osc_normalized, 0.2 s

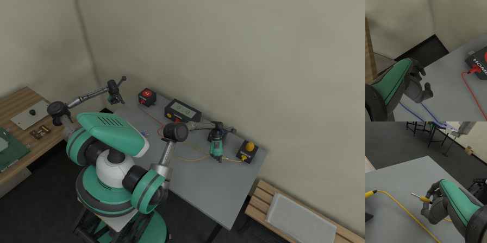R 553 -351 66, 11 -23 -97, -91 -42 -1, 0, tips 18 36 105, 19 58 107, 7 45 63, -10 42 56, -22 42 51. L 502 414 126, 20 -35 -92, -6 -94 34, 12, tips 18 -28 107, 17 -67 108, 7 -43 74, -10 -40 66, -21 -39 60. Base. Camera -223 -484 1230, 58 32 -75, 55 -83 7

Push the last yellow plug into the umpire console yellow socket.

[0.000, 0.000, 0.000, 0.000, 0.000, 0.000, 1.00, 0.000, 0.000, 0.000, 0.000, 0.000, 0.000, 0.000, 0.000, 0.000, 0.000, 0.000, 0.000, 0.000, 0.000, 0.000, 0.000, 0.000, 0.000, 0.000, 0.000, 0.000, 0.75, 0.000, 0.000, 0.000, 0.000, 0.000, 0.000, 0.000, 0.000, 0.000, 0.000, 0.000, 0.000, 0.000, 0.000, 0.000, -0.003, 0.285, 0.003]
